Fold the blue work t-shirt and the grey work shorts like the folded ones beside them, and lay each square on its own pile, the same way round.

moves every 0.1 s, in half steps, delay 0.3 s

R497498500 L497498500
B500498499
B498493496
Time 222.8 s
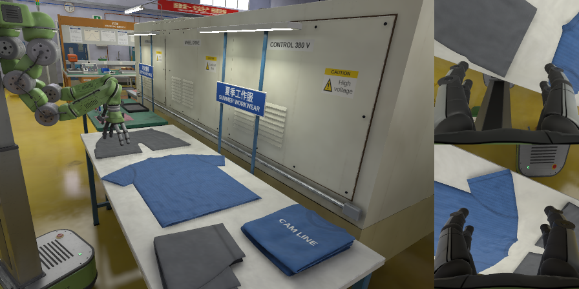C519 R378617587500600500420500560126t518426647i518574647m482574647r482426647e310582563 L348617655500600500580500440126t518574647i518426647m482426647r482574647e276570635

B496485492
B494477488
B492469484
B490463480
L504500493 B489457476
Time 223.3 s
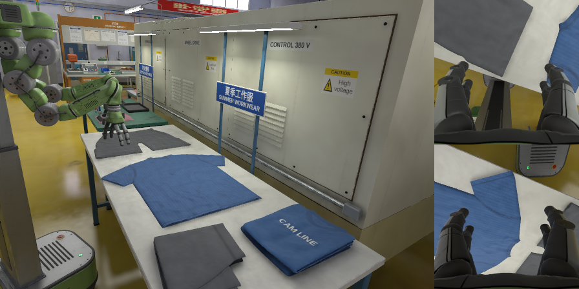C519 R380617583500600500421500561126t518426647i518574647m482574647r482426647e312582560 L351617652500600499579500439126t518574647i518426647m482426647r482574647e278570633

B488452474
B486447472
B485444470
B484441467
B484439466
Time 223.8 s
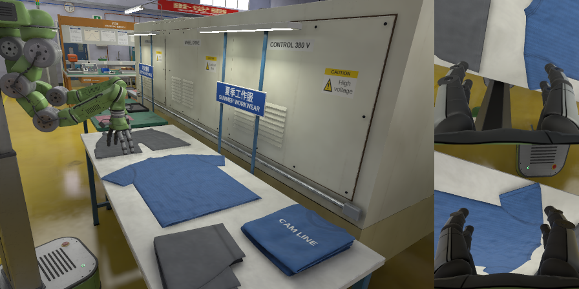C519 R394617555500600500426500568126t518426647i518574647m482574647r482426647e323582540 L372617625500600500574500433126t518574647i518426647m482426647r482574647e295570615

R498500496 B483438467
B483438467
B483440467
B485443468
B486445470
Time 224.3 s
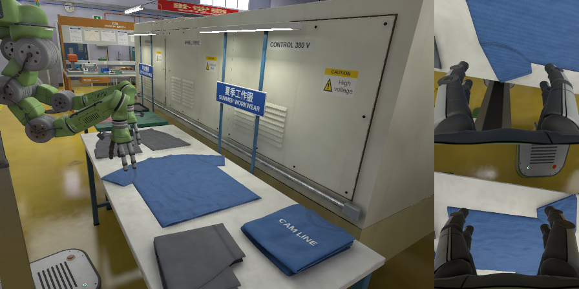C519 R410617513500600500435500576126t518426647i518574647m482574647r482426647e337582507 L396617585500600500565500424126t518574647i518426647m482426647r482574647e318570585

B487449472
B487454475
B489459478
B491465481
B493472485
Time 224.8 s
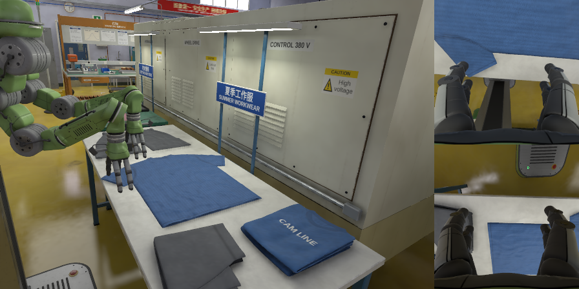C519 R420617473500600500444500583126t518426647i518574647m482574647r482426647e347582474 L414617546500600500556500417126t518574647i518426647m482426647r482574647e337570554

B495480489
B497487493
hold
hold
hold
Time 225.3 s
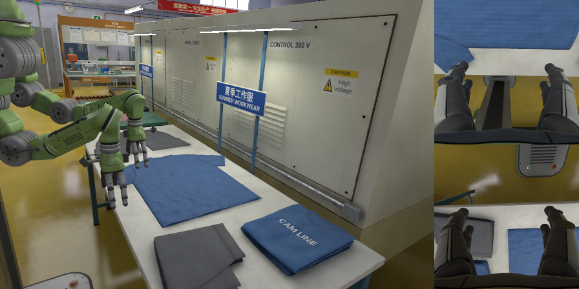C519 R423617451500600500449500586126t518426647i518574647m482574647r482426647e351582455 L422617525500600500552501414126t518574647i518426647m482426647r482574647e346570535

hold
hold
hold
hold
hold
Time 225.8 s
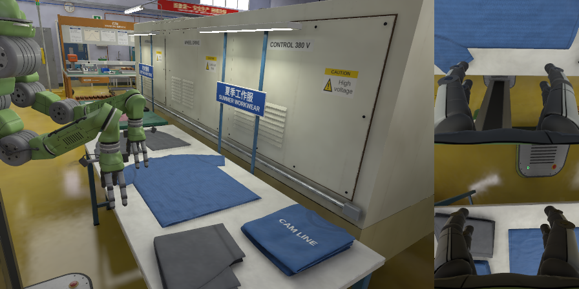C519 R423617451500600500449500586126t518426647i518574647m482574647r482426647e351582454 L422617525500600500551500414126t518574647i518426647m482426647r482574647e347570533

hold
hold
R515490492
R535482480500502497500
R553474472
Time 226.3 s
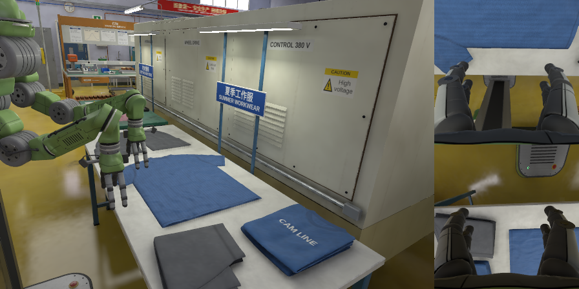C519 R423617450500600500449500586126t518426647i518574647m482574647r482426647e351582454 L422617524500600500551500414126t518574647i518426647m482426647r482574647e347570533

R561470468500502497500
R567468465500502497500
R572466462500504497500
R578462461498504496500
R579458460500504494500
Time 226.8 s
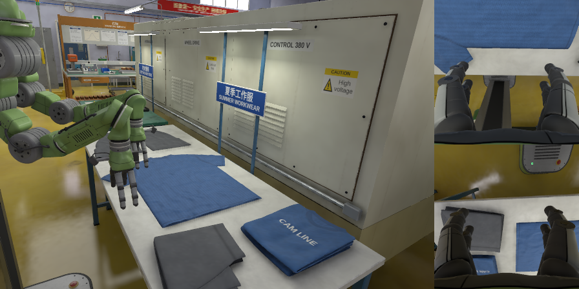C519 R435612444501600500450500587126t518426647i518574647m482574647r482426647e362579453 L422617524500600500551500414126t518574647i518426647m482426647r482574647e347570533

R580458458
R580460458500502494500
R579462460500504494500
R575462462500504494500
R570464465
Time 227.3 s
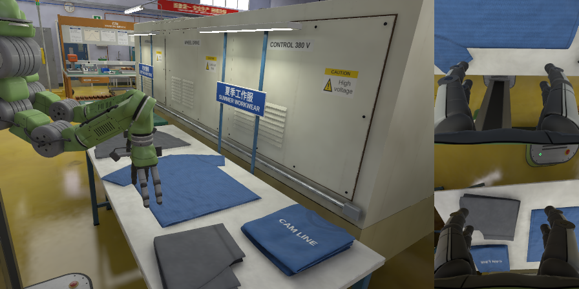C519 R457602433503600501452501588126t518426647i518574647m482574647r482426647e383571448 L422617524500600500551500414126t518574647i518426647m482426647r482574647e347570533

R561468468498502496500
R555472473498502496500
R545476478498502496500
R523484488
hold
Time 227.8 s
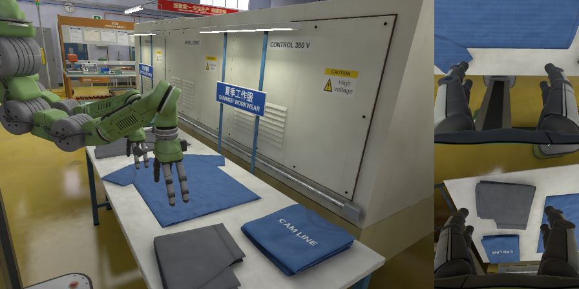C519 R476594423505600500455502589126t518426647i518574647m482574647r482426647e402563441 L422617524500600500551500414126t518574647i518426647m482426647r482574647e347570533

hold
hold
R497498500
Rt500503500i500498500m500498500r500503500 Lt500497500i500503500m500503500r500497500
R496502507500496500500t500508500i500492500m500492500r500508500 L493500505500494500500t500492500i500509500m500509500r500491500
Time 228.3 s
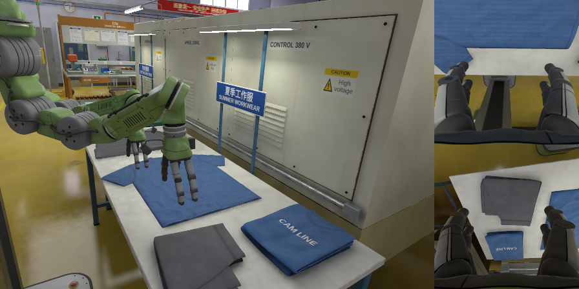C519 R480592420507600500455503589126t518426647i518574647m482574647r482426647e408560439 L422617524500600500551500414126t518574647i518426647m482426647r482574647e347570533

R493508515500490500500t500512500i500488500m500488500r500512500 L487502510500486500500t500488500i500512500m500512500r500488500
R489510519500486500500t500511500i500489500m500489500r500511500 L483504514500482500500t500489500i500511500m500511500r500489500
R487510521498484499500t500508500i500489500m500489500r500511500e489504509 L481504516500480500500t500492500i500511500m500511500r500489500
R488512524498482499500t500506500i500489500m500489500r500511500 L480504517500478500500t500494500i500511500m500511500r500489500
R488514526500482500500t500504500i500489500m500489500r500511500 L479504519500476500500t500495500i500511500m500511500r500489500
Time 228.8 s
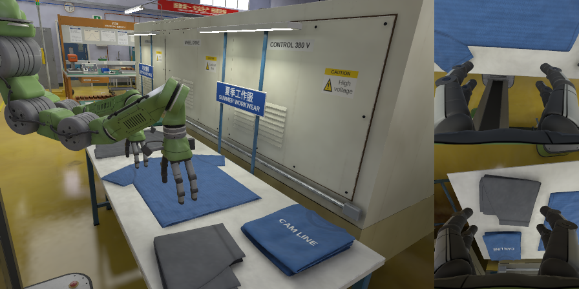C519 R480593422506600500451503587112t518436647i518564647m482564647r482436647e407561440 L421618526500600500557500418112t518564647i518436647m482436647r482564647e346571534

R488516526500480500500t500505500i500489500m500489500r500511500 L477508517500474500500t500495500i500511500m500511500r500489500
R489516528499478502500t500507500i500489500m500489500r500511500 L479506519500474500500t500493500i500511500m500511500r500489500
R488516529499478502500t500508500i500489500m500489500r500511500 L477506520500472500500t500492500i500511500m500511500r500489500
R487518531500478500500t500509500i500489500m500489500r500511500 L476506522500470500500t500491500i500512500m500512500r500488500
R485516532500476500500t500509500i500489500m500489500r500512500 L473506522500470500500t500491500i500512500m500512500r500488500
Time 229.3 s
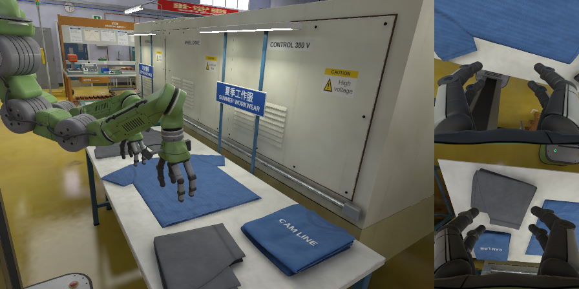C519 R478597429507600500437504578088t518445647i518548647m482548647r482452647e404563443 L416619530500600500573500432087t518555647i518452647m482452647r482548647e341573535

R485518532499476502500t500509500i500488500m500488500r500512500 L472506523500470500500t500491500i500512500m500512500r500488500
R487518534500476500500t500508500i500488500m500488500r500512500 L472508523500468500500t500492500i500512500m500512500r500488500
R486522535500474500500t500510500i500494500m500494500r500506500 L472508523500466500500t500490500i500505500m500505500r500495500
R484522534499474502500t500512500i500494500m500494500r500505500 L474508525500466500500t500488500i500505500m500505500r500495500
R484522537499474502500t500512500 L471508525502466501500t500488500
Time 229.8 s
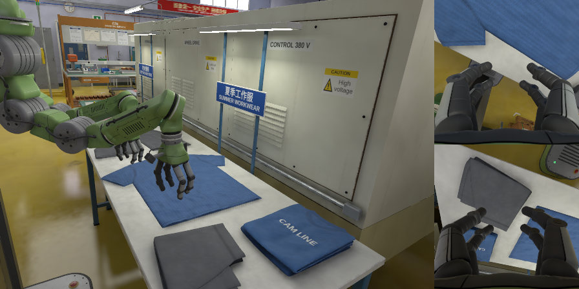C519 R475602437505600501422504562058t518459647i518532647m482532647r482468647e401566446 L410621536500600499589500454057t518541647i518468647m482468647r482532647e335577537

R487520536500472500500t500506498i500488497m500488497r500511497 L471508525502466501500t500494498i500512497m500512497r500488497
R484522537500472500500t500502500i500499500m500499500r500501500 L469508526500464500500t500498500i500501500m500501500r500499500
R484522537499472502500t500502500i500501500m500501500r500499500 L469510526500464500500t500498500i500499500m500499500r500501500
R484522537499472502500 L471508525500464500500
R484522537500472500500 L471508525500464500500
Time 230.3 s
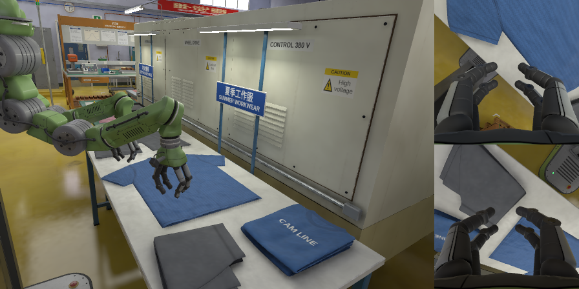C519 R473609446504600501409503541033t518473646i518521646m482521646r482478646e397570450 L403624542500600500599500484032t518527646i518479646m482479646r482521646e329580539

R484522537500472500500 L471508525500464500500
R484524537499472502500 L469510526500464500500
R486522538499472502500 L469510526502464501500
R484522537500472500500 L471508525502466501500
R486522535500474500500 L471508525500466500500
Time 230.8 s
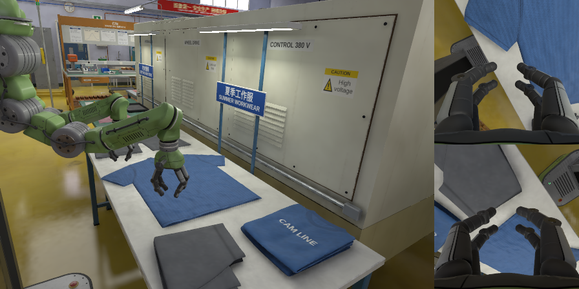C519 R469615456503600501401503517034t518475647i518525647m482525647r482475647e393573454 L396626549500600500598500518034t518525647i518475647m482475647r482525647e322583540

R486522535500474500500 L474508525500466500500
R487520534500474500500 L474508525500466500500
R487518534500474500500 L473508522500468500500
R487518534500476500500 L473508522500468500500
R485520532499476502500 L473508522500470500500
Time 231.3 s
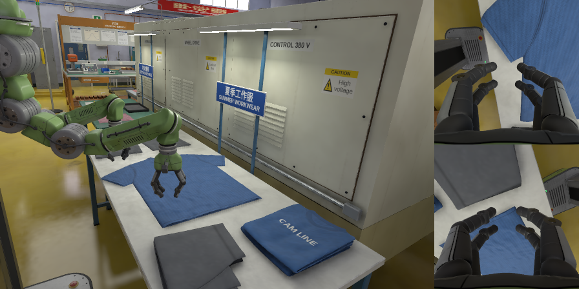C519 R466621465502600501400502492034t518475647i518525647m482525647r482475647e390575457 L389629556500600500588500548034t518525647i518475647m482475647r482525647e316585540

R487520528499476502500 L476506522500470500500
R488516529500478500500 L476508519502472501500
R489516528500480500500 L477506520502472501500
R488516526500480500500 L479506519500474500500
R490516523500480500500 L480504517500476500500
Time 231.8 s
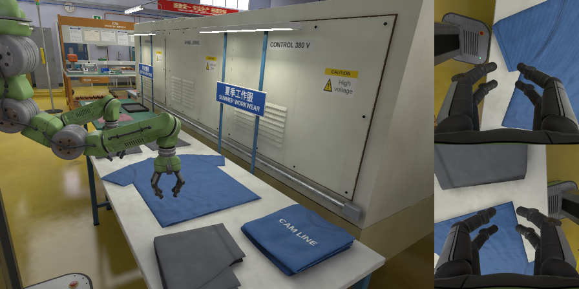C519 R464627474500600500405501470034t518475647i518525647m482525647r482475647e388577459 L383631562501600499571500571034t518525647i518475647m482475647r482525647e312587540

R489514522500482500500 L481504516500478500500
R490512521500484500500 L483504514500480500500
R492510519500486500500 L484504513500480500500
R493510518500488500500 L485504511500484500500
R495506509500492500500 L489502507500490500500
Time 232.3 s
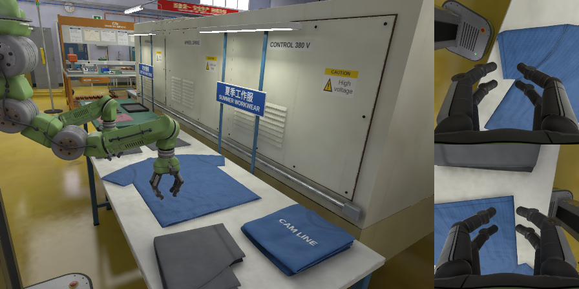C519 R461631480500600500411500454034t518475647i518525647m482525647r482475647e387578461 L378632567500600500553500585034t518525647i518475647m482475647r482525647e309588539

hold
hold
hold
hold
hold
R496496499
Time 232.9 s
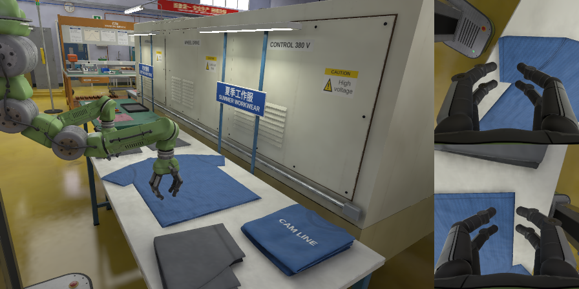C519 R461633483500600500415500447034t518475647i518525647m482525647r482475647e387579462 L376633569500600499545500589034t518525647i518475647m482475647r482525647e307589539

hold
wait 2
R498504499 L497504500
R498516499e502516501 L497516500e500516500
R497532500e500534500 L498532499e500532500
R497546500e500544500 L498546499e500544500
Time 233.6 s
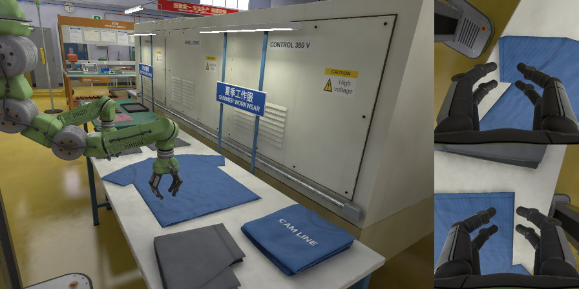C519 R460633483500600500415500447034t518475647i518525647m482525647r482475647e386579462 L376633569500600500545500589034t518525647i518475647m482475647r482525647e307589539

R499550502e500546500 L498550499e500546500
R498548499e500546500 L498548499e500548500
R498544499e500546500 L497546500e500548500
R498540499e500546500 L497542500e502546501
R498530499e502542501 L497532500e504542501
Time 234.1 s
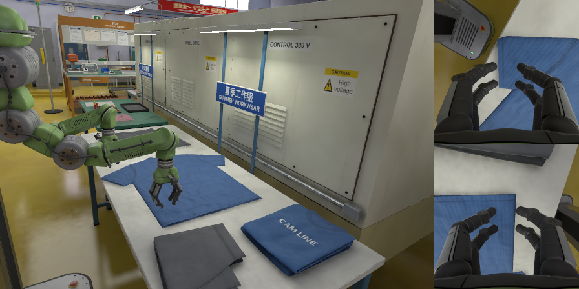C519 R460644483500600500415500447034t518475647i518525647m482525647r482475647e386587462 L376644569500600499545501589034t518525647i518475647m482475647r482525647e307597539

R498514499
R499502502
hold
hold
hold
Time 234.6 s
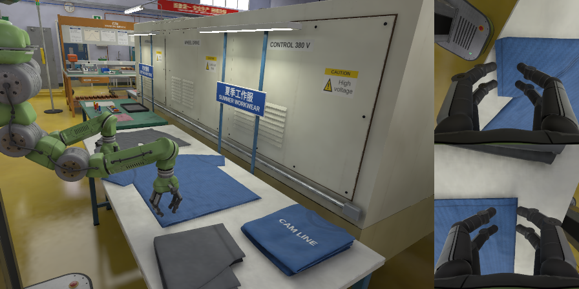C519 R460651483500600500415500447034t518475647i518525647m482525647r482475647e386598462 L376652569500600500545500589034t518525647i518475647m482475647r482525647e307608539

R498512499 L500512500
R498526499 L501526498
R500536497 L501536498
R500538497 L500538497
R498536499 L498536499503500500500
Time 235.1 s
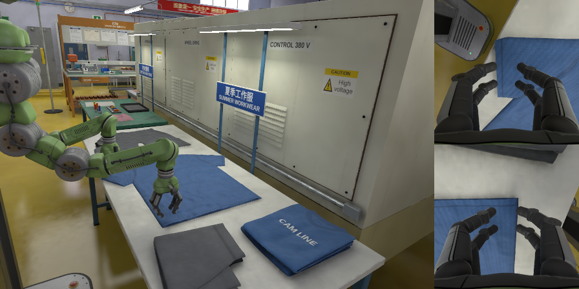C519 R460653483500600500415500447034t518475647i518525647m482525647r482475647e387598462 L376653569500600500545500589034t518525647i518475647m482475647r482525647e307608539

R498530499 L498530499
R498516499 L498518499
hold
hold
hold
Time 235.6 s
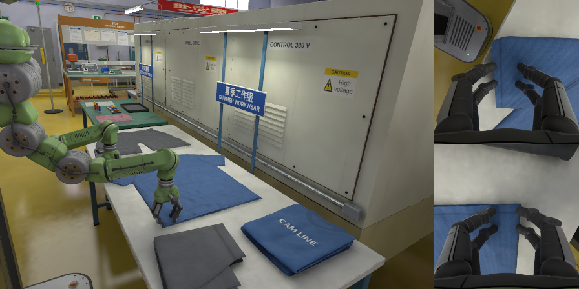C519 R461663483500600500415500447034t518475647i518525647m482525647r482475647e386600462 L376663568500600501545500589034t518525647i518475647m482475647r482525647e306610538

R500504500 L499504502
R502508501 L500508503
R502508501 L500508503
hold
hold
Rt500502500i500497500m500497500r500502500 Lt500497500i500502500m500502500r500498500
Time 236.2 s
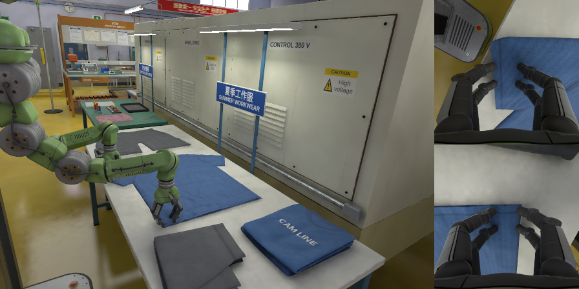C519 R461663483500600500415500447033t518476646i518525647m482525647r482476646e387600462 L376663568500600500545500589034t518525647i518475646m482475646r482525646e306610538

Rt500504500i500495500m500495500r500504500 Lt500495500i500504500m500504500r500495500
Rt500504500 Lt500495500
Rt500504500i500495500m500495500r500504500 Lt500495500m500504500r500496500
Rt500504500i500495500m500495500r500504500 Lt500495500i500503501m500504501r500496500
Rt500504500m500495500 Lt500495500i500503501r500496500
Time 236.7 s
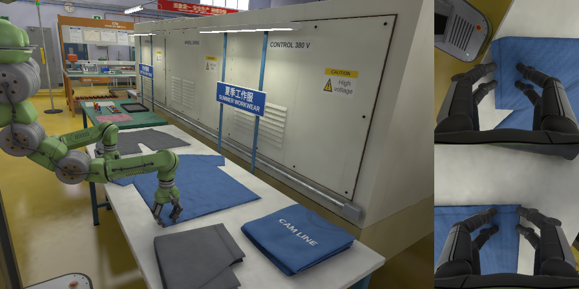C519 R461663483500600500415500447030t518478646i518523646m482523647r482477646e387600462 L377663569500600500545500589030t518522647i518476646m482476646r482523646e307610539

Rt500504500i500496500m500495500r500504500 Lt500495500i500503501m500503501r500496500
Rt500504500i500496500m500495500 Lt500495500i500504500m500504500r500496500
Rt500504500i500496500m500495500r500503500 Lt500495500i500504500m500505500r500496500
Ri500496500m500495500r500503500 Lt500495500i500504500r500496500
Rt500504501i500496501m500495501r500503501 Lt500495500i500504501m500504501r500496501
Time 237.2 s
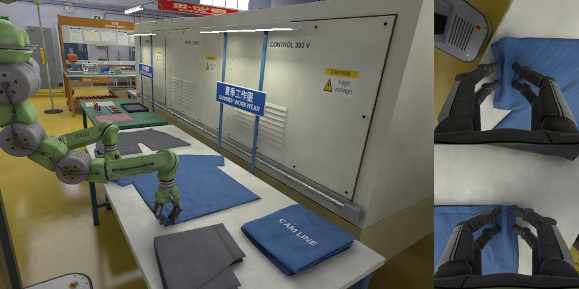C519 R461663483501600500415501447018t518483646i518517646m482516646r482482646e387600462 L377663569500600500545499589019t518516647i518481646m482481646r482517646e307610539

Ri500496501m500495501r500503501 Lt500495500i500503501m500504501r500496501
Rt500504500i500496500m500495500r500503500 Lt500495500i500504500m500504500r500496500
Rt500505500i500494500m500494500r500505500 Lt500495500i500505500m500505500r500494500
Rt500505500i500494500m500493499r500505500 Lt500494500i500505500m500505500r500494500
Rt500505500 Lt500494499m500505500r500494499
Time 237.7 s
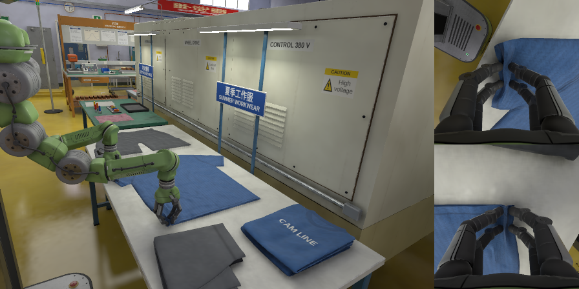C519 R462663483501600500415501447007t518488647i518511647m482510647r482486646e387600462 L377663569500600501545499589007t518509647i518486646m482487647r482512647e307610539

Rt500500499i500493499m500493499r500506499 Lt500498499i500506500m500506500r500493499
Ri500498499r500507499 Li500501499m500507499r500493499
Rt500504499i500496498m500496498r500503499 Lm500502499
Rt500515494i500483491m500483490r500517492 Lt500492496i500509496m500510495r500490495
R496510499t500524488i500469481m500470480r500531482 Lt500482491i500524488m500524487r500476486
Rt500529482i500461472m500461471r500539474 Lt500474484i500536478m500537476r500465475
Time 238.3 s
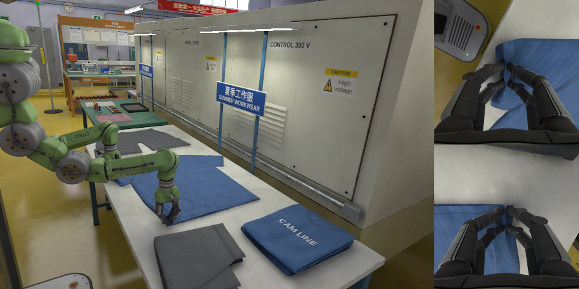C519 R461662483501600500415501447003t518489647i518507648m482505648r482488648e387600462 L377663569501600501545499589002t518506648i518489647m482490648r482508648e307610539

Rt500528483 Lt500472482i500538475m500539474r500462473
Ri500461473r500538475
hold
hold
hold
L496506499
hold
R496506499m500462472 L497506500
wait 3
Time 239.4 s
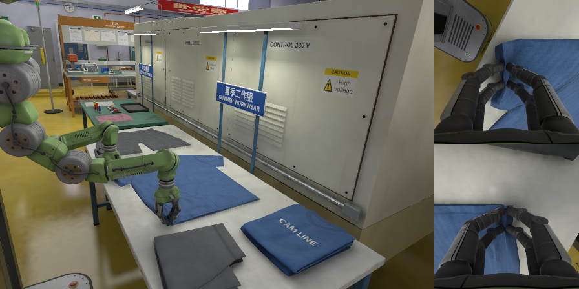C519 R461663483500600500415500447000t518492647i518507647m482505647r482489647e387600462 L377663569501600501545499589000t518505647i518489646m482490647r482506647e306610538

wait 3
R484500491 L485500493
R473494485 L473494485
R464488477 L464488480
R460486473 L459486478
R457484471 L454486474
R455484472 L452486472
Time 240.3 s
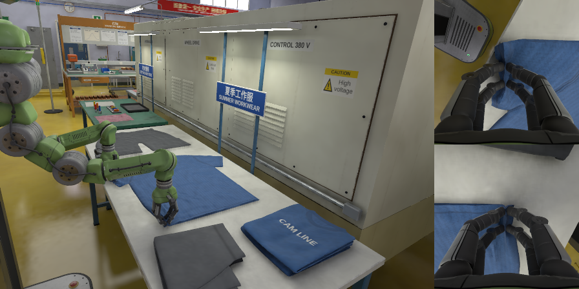C519 R458662482500600500415500447000t518492647i518507647m482505647r482489647e384601461 L374662567500600501545499589000t518505647i518489646m482490647r482506647e304610537

R455486472 L452484472
R455486472 L454484474
R458486475 L456486475
R460486476 L459488478
R466490479 L464490480
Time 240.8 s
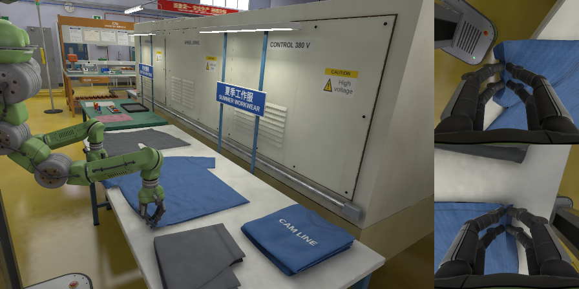C519 R447658474500600500415500447000t518492647i518507647m482505647r482489647e373602457 L362658560500600501545499589000t518505647i518489646m482490647r482506647e292608533

R472492481 L470492482
R484496489 L482496490
hold
hold
L500500500
